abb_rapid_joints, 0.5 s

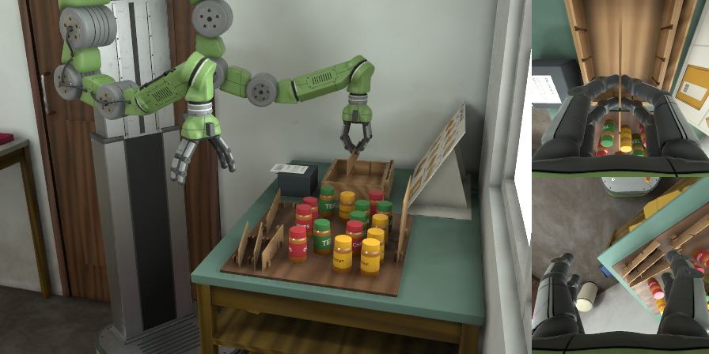R joints -17 -25 91 50 114 155 41, 452 -83 1022, 0 0 -100, 0 100 0, 126, tips 18 -74 147, 18 74 147, -18 74 147, -18 -74 147. L joints 47 -5 64 49 127 139 -66, 387 527 948, -1 -1 -100, 82 57 -1, 0, tips 18 5 146, 18 -7 146, -18 -6 145, -18 6 145. Torso joints 778. Base. Camera 1670 -800 1502, -75 57 -33, 60 80 -2
T_ROB_R: MoveAbsJ [-17.1,-25.3,90.7,50.2,113.7,155.2,40.8], vmax, fine, tool0;
T_ROB_R: g_MoveTo 126.1;
T_ROB_R: Set_thumb [18.4,-73.8,146.7];
T_ROB_R: Set_index [18.4,73.6,146.7];
T_ROB_R: Set_middle [-18.4,73.6,146.7];
T_ROB_R: Set_ring [-18.4,-73.6,146.7];
T_ROB_L: MoveAbsJ [47.1,-4.6,63.9,48.5,126.7,139.1,-65.8], vmax, fine, tool0;
T_ROB_L: g_MoveTo 0.0;
T_ROB_L: Set_thumb [18.4,5.5,145.5];
T_ROB_L: Set_index [18.4,-7.1,145.5];
T_ROB_L: Set_middle [-18.4,-6.5,145.4];
T_ROB_L: Set_ring [-18.4,6.1,145.3];
Set_torso [777.9];
Set_base [0.0,0.0,0.0];

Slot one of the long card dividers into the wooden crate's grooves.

T_ROB_R: MoveAbsJ [-16.9,-25.5,90.8,50.3,113.8,155.2,40.7], vmax, fine, tool0;
T_ROB_L: MoveAbsJ [52.8,7.8,52.1,43.4,132.9,129.6,-63.6], vmax, fine, tool0;
T_ROB_L: Set_thumb [18.4,-16.3,133.1];
T_ROB_L: Set_index [18.4,23.3,126.9];
T_ROB_L: Set_middle [-18.4,22.9,127.0];
T_ROB_L: Set_ring [-18.4,-23.7,126.9];
